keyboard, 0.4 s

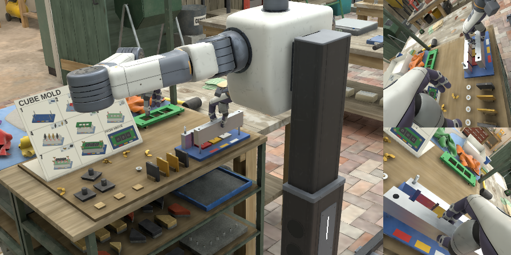R 73 747 1691, 0 100 1, -67 -1 74, 17, tips 16 30 124, 24 62 126, 7 62 126, -10 43 56, -22 42 51. L -155 598 1499, -1 100 0, -27 0 -96, 61, tips 15 -9 125, 24 -85 126, 6 -84 126, -10 -40 66, -22 -39 60. Base. Camera 861, -2 41 91, 100 4 0

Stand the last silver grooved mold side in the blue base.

R> f10 x15
